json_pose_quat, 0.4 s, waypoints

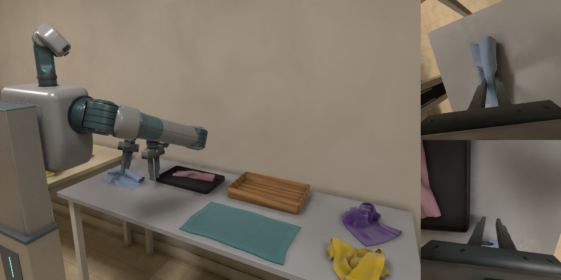R 555 -59 875, 0 0 -100, -100 8 0, 30. L 564 168 860, -35 0 -94, 94 -2 -35, 23. Base. Camera -642 -1046 1532, 85 45 -28, 47 -88 1
{"right": {"position": [0.555, -0.059, 0.875], "rotation": [0.000, -0.678, 0.735, 0.000], "gripper": 0.030}, "left": {"position": [0.564, 0.168, 0.860], "rotation": [0.123, -0.702, -0.691, 0.125], "gripper": 0.023}, "base": [0.000, 0.000, 0.000]}

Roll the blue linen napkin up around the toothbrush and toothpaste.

{"left": {"position": [0.595, 0.168, 0.833], "rotation": [0.157, -0.695, -0.684, 0.159], "gripper": 0.020}}
